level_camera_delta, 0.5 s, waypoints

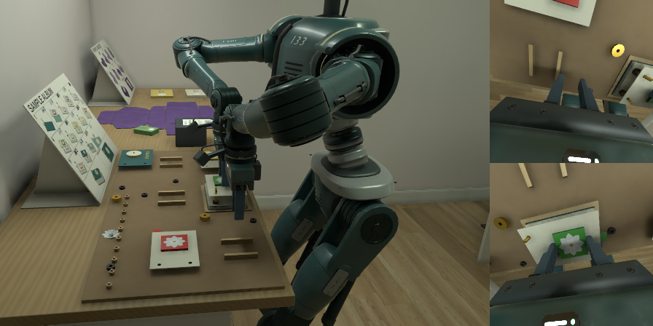R -39 464 1093, 0 100 -1, -16 0 99, 55. L 0 453 881, 0 100 1, -15 -1 99, 28. Base. Camera 527, 1 36 93, 100 -3 0

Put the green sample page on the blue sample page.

R500519500500500500513 L500500500500500500500 B500500500
